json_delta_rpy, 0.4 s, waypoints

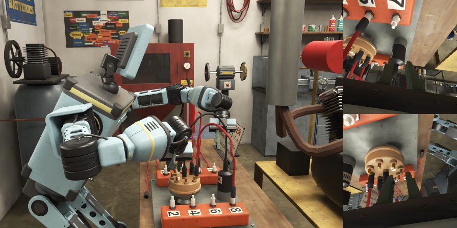R 413 -264 971, -9 55 -83, -99 -16 0, 25. L 608 -68 985, -1 -57 -82, 100 0 -1, 25. Base. Camera 468 -1317 1407, -6 97 -22, 100 6 -1

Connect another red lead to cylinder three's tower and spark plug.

{"right": {"position": {"x": -46.7, "y": -19.8, "z": -5.5}, "rotation": {"roll": -12.7, "pitch": -1.8, "yaw": 0.3}}, "left": {"position": {"x": -2.3, "y": 80.5, "z": -17.6}, "rotation": {"roll": 12.9, "pitch": 0.9, "yaw": 1.2}}, "base": {"forward": 0.0, "left": 0.1, "turn_left": 0.0}}
